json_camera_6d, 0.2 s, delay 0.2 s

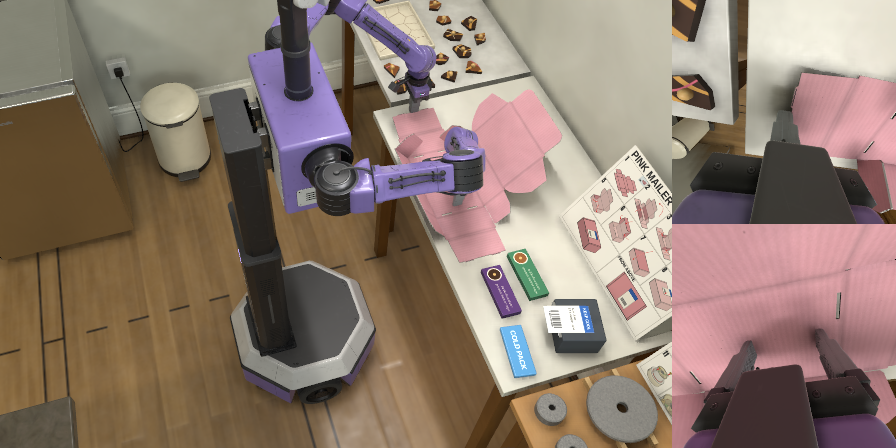R 346 -103 2047, 1 58 82, 30 78 -55, 86. L 253 -376 2215, 0 57 82, 29 78 -55, 0. Base. Camera 1626, -1 -58 -82
{"right": {"position": [0.346, -0.103, 2.047], "rotation": [0.955, -0.246, 0.164, 0.295, 0.778, -0.555], "gripper": 0.086}, "left": {"position": [0.253, -0.376, 2.215], "rotation": [0.957, -0.237, 0.169, 0.291, 0.783, -0.549], "gripper": 0.000}, "base": [0.000, 0.000, 0.000]}

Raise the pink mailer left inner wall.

{"right": {"position": [0.345, -0.095, 2.056], "rotation": [0.953, -0.247, 0.175, 0.303, 0.776, -0.553], "gripper": 0.086}, "left": {"position": [0.262, -0.374, 2.177], "rotation": [0.957, -0.237, 0.167, 0.290, 0.772, -0.565], "gripper": 0.000}, "base": [0.000, 0.000, 0.000]}
